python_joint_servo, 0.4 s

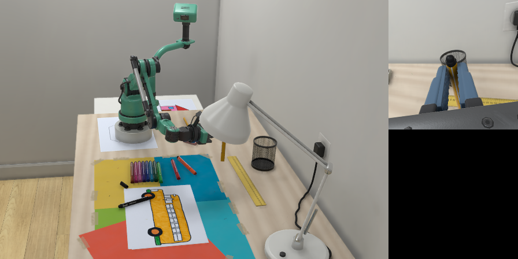R joints 33 52 129 82 94 89, 432 -71 174, 48 87 -14, 88 -48 0, 11. Camera 1126 -1317 870, -49 76 -44, 83 56 4
arm.servo_j([0.578, 0.916, 2.255, 1.427, 1.645, 1.561])
arm.gripper.move(0.011)

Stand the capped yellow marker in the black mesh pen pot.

arm.servo_j([0.343, 0.779, 2.133, 1.428, 1.412, 1.595])
arm.gripper.move(0.000)
